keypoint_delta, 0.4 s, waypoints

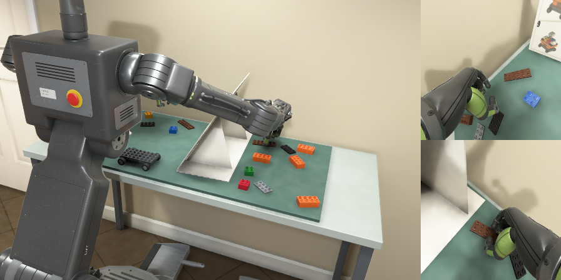R 250 674 1317, -13 99 2, 17 1 98, 11, tips 17 28 107, 18 65 107, 6 44 74, -10 40 66, -22 39 59. L -176 590 1474, -1 100 0, -52 -1 -85, 11, tips 17 -29 106, 17 -66 108, 6 -43 74, -10 -41 66, -21 -39 59. Base. Camera 693, 2 45 89, 100 -4 0

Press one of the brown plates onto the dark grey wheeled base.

R499507499500500496502500505t500500500i500500500m500500500r500500499l501500500 L500500501499501495503501503t500500499i500500499m500500500r500501500l501500500 B500500500
